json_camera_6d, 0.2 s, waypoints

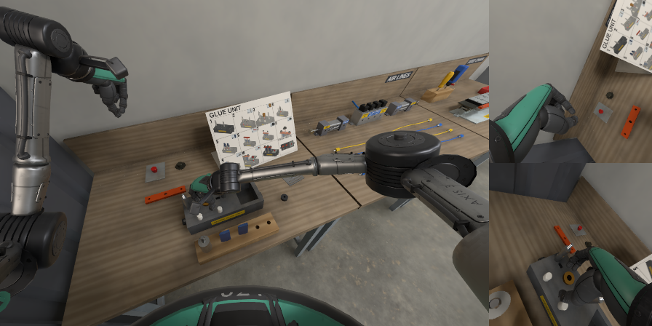R -137 133 607, -5 69 72, -80 -46 39, 48, tips 15 14 125, 24 77 125, 6 78 125, -10 40 65, -21 39 59. L -337 -141 479, -26 63 73, -10 73 -67, 0, tips 15 -38 124, 16 -56 125, 7 -43 75, -10 -40 66, -22 -39 60. Base. Head -2 47. Camera 658, 0 -68 -74
{"right": {"position": [-0.137, 0.133, 0.607], "rotation": [-0.601, 0.554, -0.577, -0.798, -0.460, 0.390], "gripper": 0.048, "thumb": [0.015, 0.014, 0.125], "index": [0.024, 0.077, 0.125], "middle": [0.006, 0.078, 0.125], "ring": [-0.010, 0.040, 0.065], "little": [-0.021, 0.039, 0.059]}, "left": {"position": [-0.337, -0.141, 0.479], "rotation": [0.960, 0.251, 0.123, -0.105, 0.731, -0.675], "gripper": 0.000, "thumb": [0.015, -0.038, 0.124], "index": [0.016, -0.056, 0.125], "middle": [0.007, -0.043, 0.075], "ring": [-0.010, -0.040, 0.066], "little": [-0.022, -0.039, 0.060]}, "base": [0.000, 0.000, 0.000], "head": [-0.032, 0.822]}

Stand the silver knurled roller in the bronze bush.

{"right": {"position": [-0.133, 0.158, 0.563], "rotation": [-0.688, 0.512, -0.515, -0.725, -0.518, 0.454], "gripper": 0.052, "thumb": [0.015, 0.014, 0.125], "index": [0.024, 0.080, 0.125], "middle": [0.007, 0.080, 0.126], "ring": [-0.010, 0.040, 0.067], "little": [-0.021, 0.039, 0.059]}, "left": {"position": [-0.337, -0.141, 0.479], "rotation": [0.960, 0.251, 0.123, -0.104, 0.731, -0.674], "gripper": 0.000, "thumb": [0.015, -0.037, 0.124], "index": [0.016, -0.056, 0.126], "middle": [0.007, -0.043, 0.075], "ring": [-0.010, -0.040, 0.066], "little": [-0.021, -0.040, 0.060]}, "base": [0.000, 0.000, 0.000], "head": [-0.032, 0.822]}
